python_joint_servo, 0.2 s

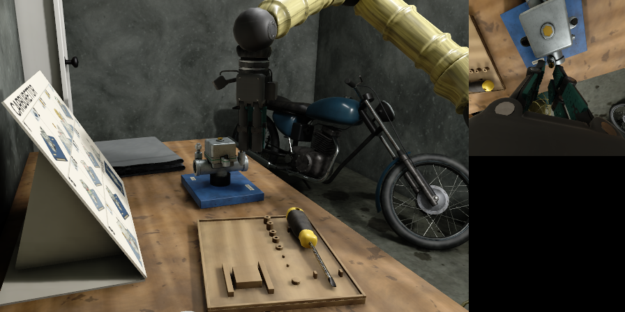R joints 143 43 43 116 122 72 73, 638 -215 939, 0 0 -100, -35 -94 0, 18. Torso joints 448. Camera 746 655 1164, -8 -96 -28, -100 8 1
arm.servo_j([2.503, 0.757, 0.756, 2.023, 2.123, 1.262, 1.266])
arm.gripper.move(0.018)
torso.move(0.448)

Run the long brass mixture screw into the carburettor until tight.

arm.servo_j([2.465, 0.807, 0.815, 2.030, 2.073, 1.307, 0.843])
arm.gripper.move(0.023)
